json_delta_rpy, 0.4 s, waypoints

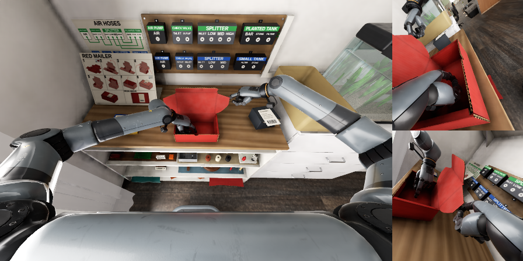R 629 -224 933, 12 18 -98, 52 82 22, 0, tips 35 77 94, 30 110 120, 6 40 65, -13 38 59. L 535 66 815, -2 4 -100, -29 96 4, 0, tips 36 -77 94, 30 -110 121, 6 -40 65, -13 -38 59. Base. Head 0 55. Camera 119 0 1424, 57 0 -82, 0 -100 0

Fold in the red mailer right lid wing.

{"right": {"position": {"x": 3.5, "y": 1.9, "z": 2.6}, "rotation": {"roll": 1.4, "pitch": -0.7, "yaw": 0.9}, "thumb": {"thumb_x": 0.5, "thumb_y": 0.1, "thumb_z": 0.0}, "index": {"index_x": -0.2, "index_y": -0.1, "index_z": 0.6}, "middle": {"middle_x": 0.0, "middle_y": -0.1, "middle_z": -0.3}, "ring": {"ring_x": -0.5, "ring_y": 0.1, "ring_z": 0.2}}, "left": {"position": {"x": -2.5, "y": 3.7, "z": -12.6}, "rotation": {"roll": 3.0, "pitch": 1.0, "yaw": -0.1}, "thumb": {"thumb_x": 0.0, "thumb_y": -0.6, "thumb_z": 0.5}, "index": {"index_x": -1.0, "index_y": 10.3, "index_z": 3.5}, "middle": {"middle_x": 0.0, "middle_y": 0.3, "middle_z": 0.0}, "ring": {"ring_x": 0.3, "ring_y": -0.1, "ring_z": -0.1}}}
